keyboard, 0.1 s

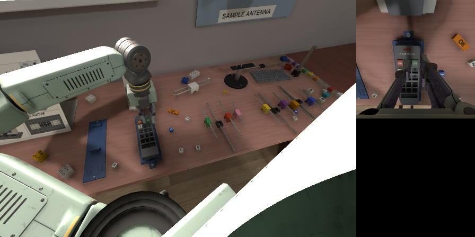R -114 440 362, 0 100 0, 96 0 28, 19. Base. Camera 495, 0 78 63, 100 0 0

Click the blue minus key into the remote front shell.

> d9 r5 s3 q1 z5
